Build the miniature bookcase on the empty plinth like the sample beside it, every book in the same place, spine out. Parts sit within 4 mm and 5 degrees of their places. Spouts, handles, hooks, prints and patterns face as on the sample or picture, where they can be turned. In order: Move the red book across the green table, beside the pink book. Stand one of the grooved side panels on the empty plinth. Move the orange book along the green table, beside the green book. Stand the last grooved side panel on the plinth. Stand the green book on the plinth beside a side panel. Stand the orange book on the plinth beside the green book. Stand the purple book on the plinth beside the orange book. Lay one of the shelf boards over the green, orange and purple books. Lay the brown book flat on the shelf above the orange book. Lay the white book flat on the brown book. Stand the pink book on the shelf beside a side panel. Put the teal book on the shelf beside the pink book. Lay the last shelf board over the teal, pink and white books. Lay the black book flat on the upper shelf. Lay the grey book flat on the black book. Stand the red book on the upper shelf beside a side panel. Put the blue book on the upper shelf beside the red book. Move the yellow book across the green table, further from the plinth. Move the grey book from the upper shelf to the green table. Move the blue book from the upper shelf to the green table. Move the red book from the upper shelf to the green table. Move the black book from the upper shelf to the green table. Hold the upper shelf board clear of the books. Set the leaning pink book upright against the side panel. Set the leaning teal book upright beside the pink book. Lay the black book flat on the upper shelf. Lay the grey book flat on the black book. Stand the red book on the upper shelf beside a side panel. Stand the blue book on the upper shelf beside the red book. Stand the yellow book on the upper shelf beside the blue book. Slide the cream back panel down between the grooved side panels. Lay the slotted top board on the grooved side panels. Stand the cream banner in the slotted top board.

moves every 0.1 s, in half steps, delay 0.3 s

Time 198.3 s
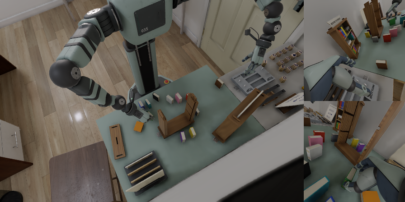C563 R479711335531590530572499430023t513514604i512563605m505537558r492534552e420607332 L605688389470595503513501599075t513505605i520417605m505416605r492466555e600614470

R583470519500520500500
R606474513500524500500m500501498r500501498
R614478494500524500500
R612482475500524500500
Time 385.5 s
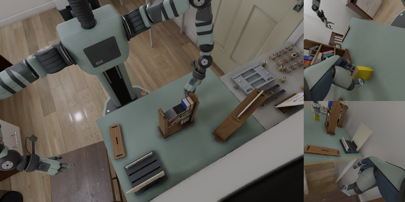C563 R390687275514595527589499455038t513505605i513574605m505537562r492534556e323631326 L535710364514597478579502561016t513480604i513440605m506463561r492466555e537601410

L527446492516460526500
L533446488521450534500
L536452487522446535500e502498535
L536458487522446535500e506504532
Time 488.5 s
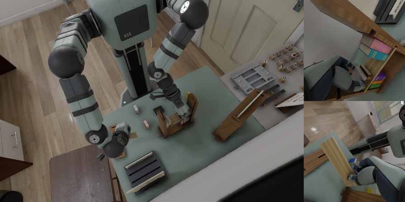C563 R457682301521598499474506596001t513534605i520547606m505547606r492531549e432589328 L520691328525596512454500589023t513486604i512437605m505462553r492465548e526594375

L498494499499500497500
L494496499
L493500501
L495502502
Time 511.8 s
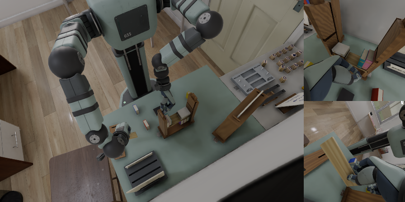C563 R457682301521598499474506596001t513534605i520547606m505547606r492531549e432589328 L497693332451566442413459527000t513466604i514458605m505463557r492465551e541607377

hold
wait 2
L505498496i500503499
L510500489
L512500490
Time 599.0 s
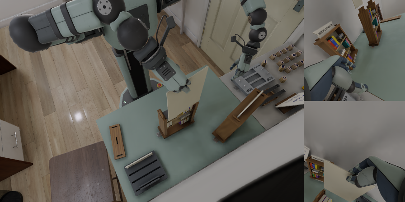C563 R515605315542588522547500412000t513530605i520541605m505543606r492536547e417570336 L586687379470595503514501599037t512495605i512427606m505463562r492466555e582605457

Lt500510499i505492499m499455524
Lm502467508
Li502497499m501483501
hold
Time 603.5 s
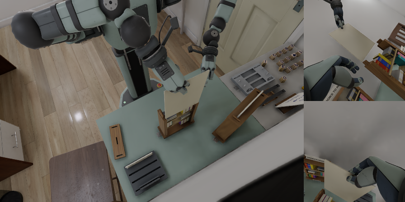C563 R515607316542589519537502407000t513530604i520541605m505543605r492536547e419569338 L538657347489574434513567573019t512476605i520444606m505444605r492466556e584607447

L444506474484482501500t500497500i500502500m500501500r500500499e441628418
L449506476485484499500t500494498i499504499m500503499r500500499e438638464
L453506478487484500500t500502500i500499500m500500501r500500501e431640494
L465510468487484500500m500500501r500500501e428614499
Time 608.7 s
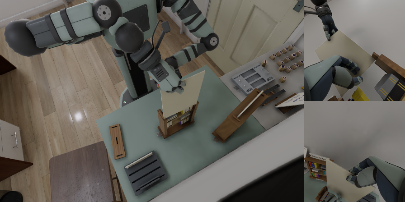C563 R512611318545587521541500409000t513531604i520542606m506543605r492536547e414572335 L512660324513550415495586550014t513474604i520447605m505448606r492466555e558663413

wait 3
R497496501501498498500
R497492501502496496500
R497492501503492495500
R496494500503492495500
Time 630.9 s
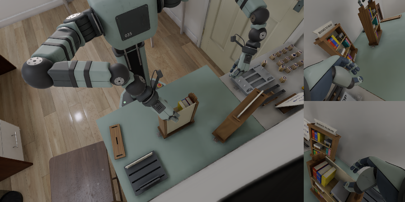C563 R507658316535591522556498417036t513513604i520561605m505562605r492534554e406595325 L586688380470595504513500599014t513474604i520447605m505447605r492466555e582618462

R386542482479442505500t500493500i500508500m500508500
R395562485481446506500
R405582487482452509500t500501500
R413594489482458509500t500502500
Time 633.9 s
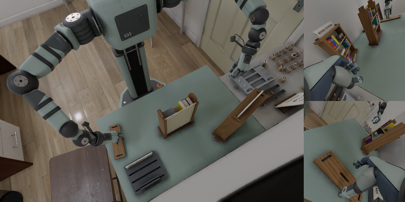C563 R435712304501600499596500527074t513496604i520583605m506582605r492534555e375617333 L586687380470595504513500599014t513474604i520447605m505447605r492466555e582618461

R497526501498500499500
R497518501
R497508501
hold
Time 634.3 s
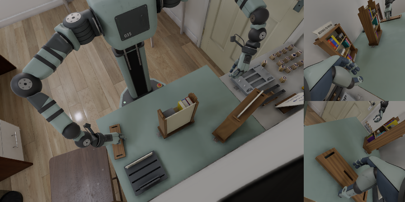C563 R435717304501600499596500527074t513496604i520583605m506582605r492534555e377620331 L586687380470595504513500599014t513474604i520447605m505447605r492466555e582618461

hold
Rt500502500i500498500m500498500
Rt500505500i500495500m500495500
Rt500505500
Rt500505500i500495500m500495500
Rt500505500i500495500m500495500
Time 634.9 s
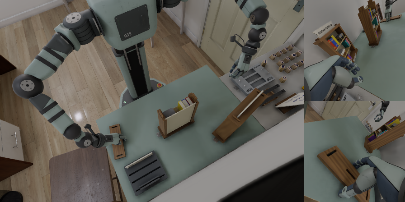C563 R435719304501600499596499527073t513496604i520582605m506582605r492534555e378621331 L586687380470595504513500599014t513474604i520447605m505447605r492466555e582618461

Rt500505500i500495500m500495500
Rt500505500i500495500m500495500
Rt500505500i500495500m500495500
Rt499500500i500495500m500495500
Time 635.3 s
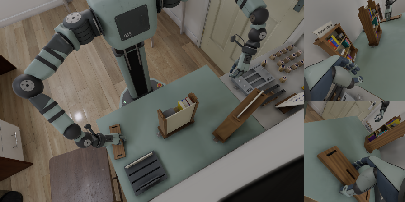C563 R435719304501600499596499527062t513502604i520577605m506577605r492534555e378621331 L586687380470595504513500599014t513474604i520447605m505447605r492466555e582618461

Rt500507500i500497500m500497500r500500499
Rt501516499i499495500m500495499r500500497
Rt502524498i499492500m500492499
Rm500492498
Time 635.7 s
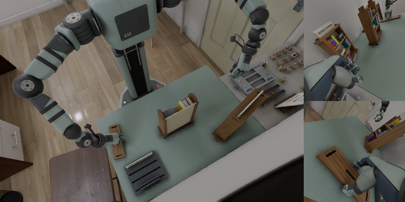C563 R435719304501600499596499527054t512504604i520571605m506571605r492534555e378621331 L586687380470595504513500599014t513474604i520447605m505447605r492466555e582618461

Rt501522497i499489499m499489498r500500498
R499498502t501521497r500500498
R499486502r500500498
R501470503
R512450508500506500500m500489498r500500498
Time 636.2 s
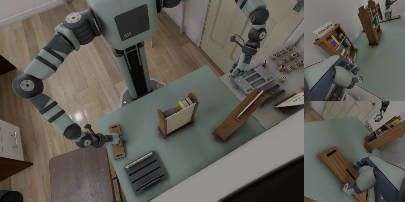C563 R435719304501600499596499527052t513508605i520572606m506572605r492534552e378621331 L586687380470595504513500599014t513474604i520447605m505447605r492466555e582618461

R526434515502514501500
R544416525504524502500
R558404532503530504500i500489499r500501498
R565400536503534504500e485476512
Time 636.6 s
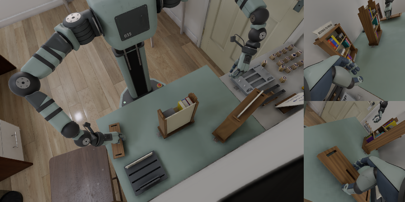C563 R435715304501600499597499526051t513507605i519571605m505571605r492534550e376618333 L586687380470595504513500599014t513474604i520447605m505447605r492466555e582618461

R568398535504536502500
R569400536502538501500
R569402536500540500500r500501499
R572402535500542500500
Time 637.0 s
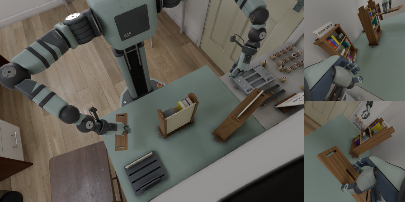C563 R448693311499600501600501504051t513507605i520571605m505571605r492535548e370611336 L586687380470595504513500599014t513474604i520447605m505447605r492466555e582618461

R575404534500542500500
R579406534498544499500
R583412531498546499500e605418480
R590424526499548497500
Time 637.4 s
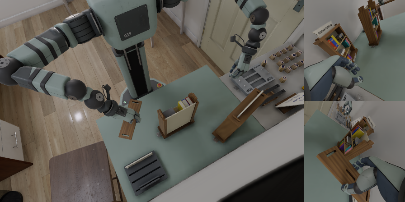C563 R463672318499600502597502474051t513507605i520571605m505571605r492536547e375602334 L586687380470595504513500599014t513474604i520447605m505447605r492466555e582618461

R600434520497552496500
R612454510498554499500
R614480502500552500500
R598502496501544498500e644494526
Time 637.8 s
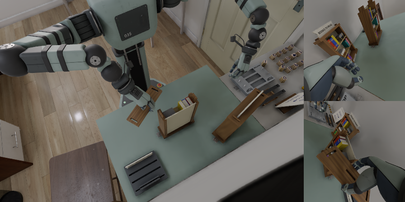C563 R482653324500600500582500443051t513507605i520571605m505571605r492536547e397584330 L586687380470595504513500599014t513474604i520447605m505447605r492466555e582619461

R577516494499534497500
R543524495499520497500
R514524498500508500500
R500514500500502500500
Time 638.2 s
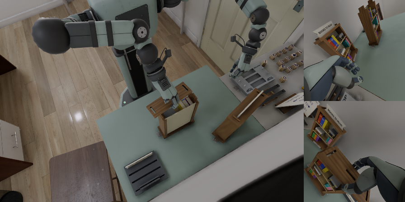C563 R507647325500600500555500417051t513507605i520571605m505571605r492536547e432574336 L587688380470595504513500599014t513474604i520447605m505447605r492466555e582618461

hold
hold
hold
hold
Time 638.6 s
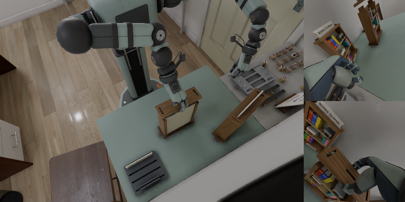C563 R513652324500600500547500412051t513507605i520571605m505571605r492536547e442576338 L586687380470595504513500599014t513474604i520447605m505447605r492466555e582618462

hold
hold
hold
hold
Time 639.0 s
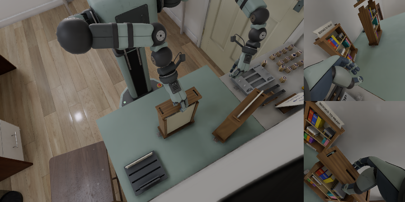C563 R513652325500600500547500412051t513507605i520571605m505571605r492536547e442576338 L586687380470595504513500599014t513474604i520447605m505447605r492466555e582618462

R495498502
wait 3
R497500501499500502500
R499502502498502504500e516494513
R499502502497502505500e519488519
R500502500497500505500e519490516
hold
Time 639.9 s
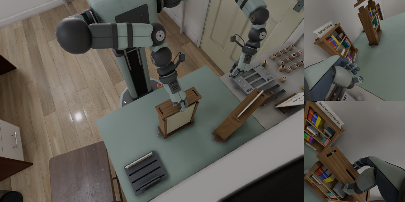C563 R513652325500600500547500412051t513507605i520571605m505571605r492536547e442576338 L586687380470595504513500599014t513474604i520447605m505447605r492466555e582618461

R497500501
R496502503
R496504503
R496506500
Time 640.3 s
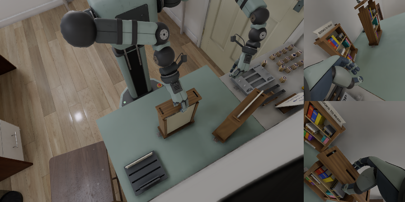C563 R513653324496600498547500412051t513507605i520571605m505571605r492536547e445574341 L586687380470595504513500599014t513474604i520447605m505447605r492466555e582618461

R496508500
R496508500501500498500t500521497m500489498
R496506500502500496500
R495504502502500496500
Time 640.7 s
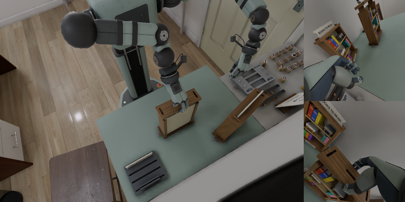C563 R513654324496600498547500412051t513507605i520571605m505571605r492536547e445575341 L586687380470595504513500599014t513474604i520447605m505447605r492466555e582618461

hold
hold
hold
hold
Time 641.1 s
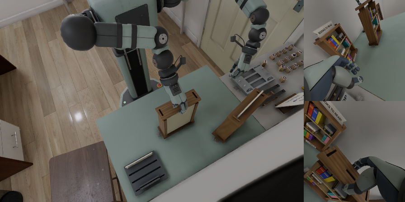C563 R513656324498600499547500412051t512507605i520571605m506571605r492536547e445576340 L586687380470595504513500599014t513474604i520447605m505447605r492466555e582618461

R497502501
R497506501
R497508501
R497506501
R497504501
hold
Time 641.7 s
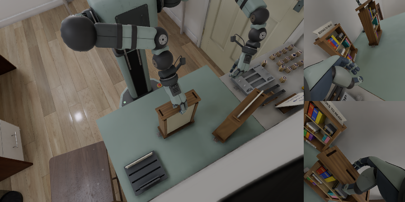C563 R513656324498600499547500411051t512507604i520571605m506571605r492536547e445576340 L586687380470595504513500599014t513474604i520447605m505447605r492466555e582618461

hold
hold
Lt503498501i501496501m500499500
Lt523488498i502482501m500489504r500501506
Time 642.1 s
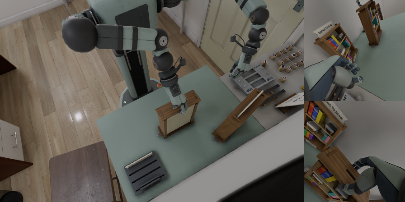C563 R513658324498600499547500411051t512507604i520571605m506571605r492536547e445577339 L586687380470595504513500599014t513474604i520447605m505447605r492466555e582618461

Lt538474487i503455494m500462503r499493528
Lt539460473i502445483m499439491r496459545
Lt519453464i500454479m498443482r494421528
Lt500461468m498464482r495421502
Lt490475479i499490491m499486490
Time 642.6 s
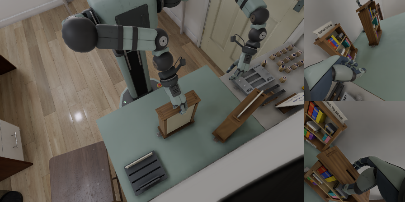C563 R513658324498600499547500411051t512507604i520571605m506571605r492536547e445577339 L586687380470595504513500599025t542459599i522418605m505424610r491466572e582618461

Lt491489491i500495495m500490491
Lt494496498i501496495r499492492
Rt501511499i499495500m500495499
Rt501500500i500499500m500499500 Lt498499500
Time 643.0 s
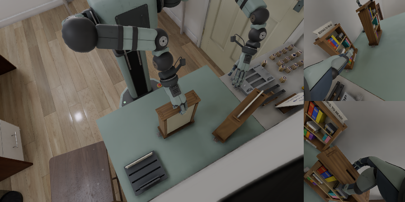C563 R513658324498600499547500411051t512507604i520571605m506571605r492536547e445577339 L586687380470595504513500599023t553417565i522384586m504378592r486386590e582618461

Rt500499500i500501500m500501500 Lt499500500i500499499r500499499
hold
Rt499500500i500501500m500501500
Rt500499500i500501500m500501500
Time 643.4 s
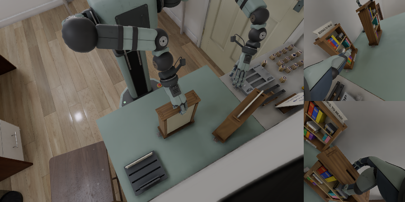C563 R513658324498600499547500412054t512506604i520572605m506572605r492536547e445577339 L586687380470595504513500599024t547413562i523380581m504371586r485379582e582618461

Rt500496500i500505500m500505500
Rt500493500i500508500m500508500r500499504
Rt500492500i500509500m500509500
Rr500499504
Ri500502500r500499505
hold
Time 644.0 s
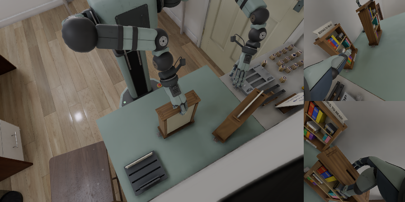C563 R513658324498600499547500412063t512501604i520577605m506577605r492536547e445577339 L586687380470595504513500599025t546413562i523379581m504371586r485378582e582618461

R496492500r500499504 L493496496
R495482502 L485490490496498498500
R491476500 L472482476493494496500
R481474497501498498500 L456472464490490493500
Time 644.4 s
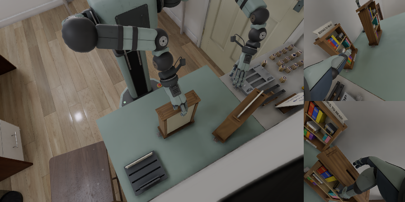C563 R513658324498600499547500412074t512496604i520583605m506583605r492534553e445577339 L586687380470595504513500599025t546413562i523379581m504371586r485378582e582618461

R462476492502494496500 L439464448488488489500
R436484481505488494500 L425458432484484487500
R414494471506484492500 L418454424482482486500
R394500466508480493500e355526464 L414454422481482488500
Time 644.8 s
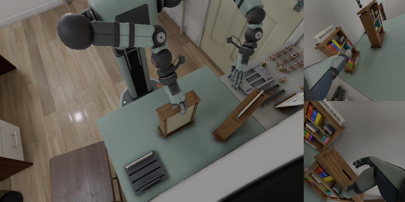C563 R511653324499600499547500412075t512496604i520583605m506583605r492534555e442574340 L581684375473596498509504600025t546413562i523379581m504371586r485378582e582618463

R388508465509478491500e341546473 L416458423481482488500
R389518466509478491500e342558489 L415462425482482486500
R391526467509478491500e351568505 L415464425480482485500
R393534468509478491500e362576519 L416468423480482485500e496506381
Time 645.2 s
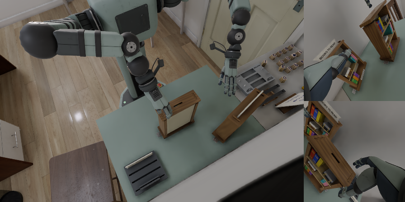C563 R494651318503600504557501418075t512496604i520583605m506583605r492534555e417575333 L564675358484597483497517599025t546413562i523379581m504371586r485378582e583617457

R392544465508478493500e378580532 L415472420480480485500e483506366
R394550466508480493500 L415480420480480485500e465504354
R400554467506480492500 L423488427482482486500e454508362
R404560469506480492500 L435498442486486488500
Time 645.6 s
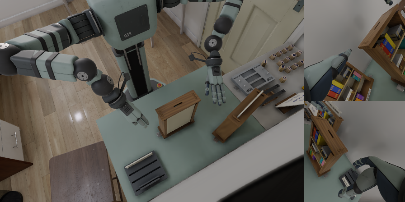C563 R471657310509599511570502429075t512496604i520583605m506583605r492534555e383590333 L546667340497595469486531594025t546413562i523379581m504371586r485378582e584618436

R408562473506482492500 L457506462490490493500
R412564475505482494500 L478514482494496495500
R420560477505482496500 L493514496496498498500
R434554480505486496500 L501506503
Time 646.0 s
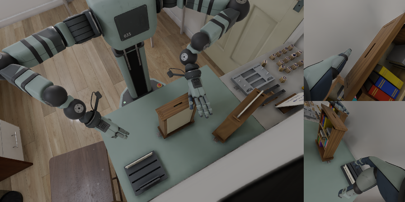C563 R451668303512598518579501439075t512496604i520583605m506583605r492534555e364605342 L532665325510590458479543588025t546413562i523379581m504371586r485378582e574620407

R452542484504490497500
R469526491503494499500
R481512497501496498500
hold
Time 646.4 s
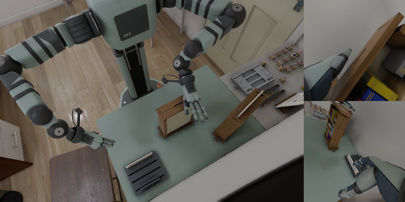C563 R430683297515596525587499451075t512496604i520583605m506583605r492534555e360611346 L527667320514588455476547585025t546413562i523379581m504371586r485378582e571621403

R501498503
hold
hold
hold
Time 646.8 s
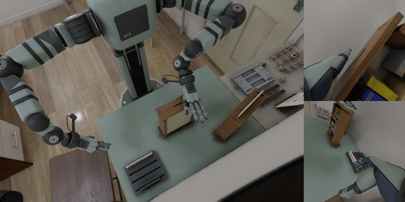C563 R425687295515595526589498454075t512496604i520583605m506583605r492534555e361612345 L527667320514588455477547585025t546413562i523379581m504371586r485378582e571621403

hold
R504498505 L502498505
hold
hold
hold
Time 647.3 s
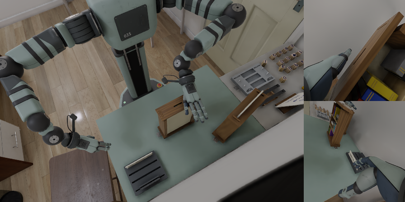C563 R426687295515595526589499454075t512496604i520583605m506583605r492534555e361612345 L527667320514588455477547585025t546413562i523379581m504371586r485378582e572621403

L501508503
L501518503501500498500
L500520504
L500520504
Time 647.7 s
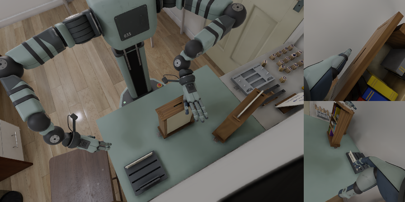C563 R426687295515595526589499454075t512496604i520583605m506583605r492534555e361612345 L527667321514588455477547585025t546413562i523379581m504371586r485378582e572621403

L501520503t499499500
L503520504t502501500e500498500
L502526505t501500500
L504530505t499500501
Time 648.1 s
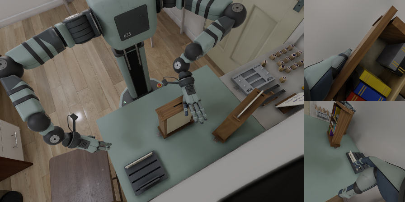C563 R426687295515595526589499454075t512496604i520583605m506583605r492534555e361612345 L527672321514588455477547585025t546413562i523379581m504371586r485378582e572621403

R504500500 Lt499500501
L503526504
L504516502
L502502501t498499501
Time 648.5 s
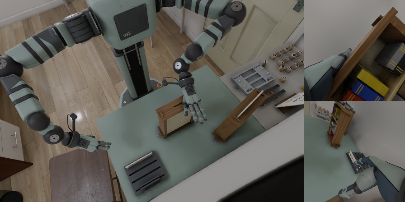C563 R426687296515595526589498454075t512496604i520583605m506583605r492534555e361611344 L527672321513588454476547585025t548413562i523379581m504371586r485378582e572620404

L499482502
L496464500t497499501
L482464495t500500501
L465482489t501500500
